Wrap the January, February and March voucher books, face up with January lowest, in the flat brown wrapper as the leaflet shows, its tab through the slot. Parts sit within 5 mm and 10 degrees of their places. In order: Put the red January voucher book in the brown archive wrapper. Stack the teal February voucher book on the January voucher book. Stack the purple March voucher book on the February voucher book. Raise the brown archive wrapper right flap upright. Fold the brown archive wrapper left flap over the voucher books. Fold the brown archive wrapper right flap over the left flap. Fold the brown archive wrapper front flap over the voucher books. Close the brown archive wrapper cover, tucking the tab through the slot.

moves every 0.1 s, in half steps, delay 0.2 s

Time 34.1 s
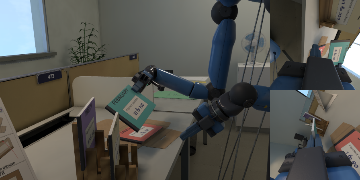C511 R495555514461523411453579540007e592565550 L535580449429564528441423525000e653553453

R498510527506518471500
R499510529507518469500
R500508531507518469500
R502506532509518470500
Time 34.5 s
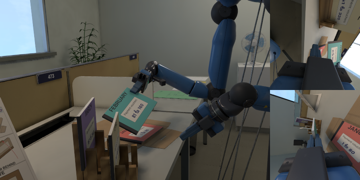C511 R494558520456537418479584550007e593565550 L535580449429564528441423525000e653553453

R502506532509516470500
R501506533509516470500
R503506534509518470500
R504506533509516470500
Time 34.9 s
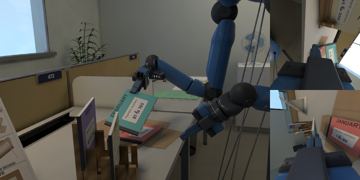C511 R495560527456554428507582557007e589565551 L535580449429564528441423525000e653553453

R504504528507514474500
R503504523505512480500
R503502514504508486500
R502500508501504491500
